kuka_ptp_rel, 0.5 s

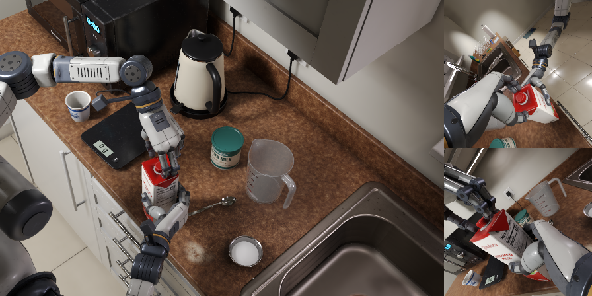R joints 1 21 -29 115 20 -24 84, 454 23 132, 29 94 -20, 95 -30 -2, 61, tips 9 9 124, 22 85 125, 5 86 126, -12 87 122, -27 88 110. L joints 95 33 -85 80 123 -72 -52, 458 28 240, 0 -4 -100, 12 99 -4, 52, tips 15 -13 124, 24 -81 125, 6 -80 125, -10 -40 66, -22 -39 59. Torso joints 676. Camera 4 -556 1248, 46 41 -79, 74 -67 8

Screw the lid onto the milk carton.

R: PTP_REL {A1 0.02, A2 0.01, A3 -0.10, A4 -0.34, A5 0.04, A6 0.32, A7 -0.05}
R: GRIP(45.8)
R: SET_thumb({thumb_x 2.2, thumb_y 0.0, thumb_z 0.2})
L: PTP_REL {A1 6.47, A2 6.54, A3 -7.96, A4 16.40, A5 -15.61, A6 16.57, A7 38.03}
SET_torso({t1 1.4})
